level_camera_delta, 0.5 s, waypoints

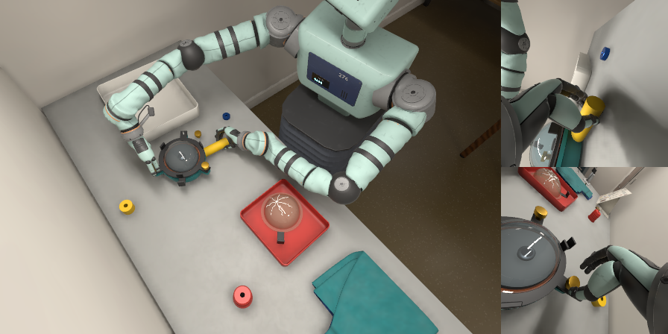R -303 874 487, 0 100 0, 48 0 -88, 38, tips 13 14 104, 17 65 105, 3 65 105. L -94 955 623, -54 84 -1, 56 35 -75, 25, tips 15 -20 104, 20 -58 105, 7 -58 105. Base. Camera 979, 1 88 48, 100 -1 0

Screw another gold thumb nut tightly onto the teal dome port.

R497519504500501500499t500500500i500499500m500500500 L501501499500498499485t510448461i496538478m497521491 B500500500
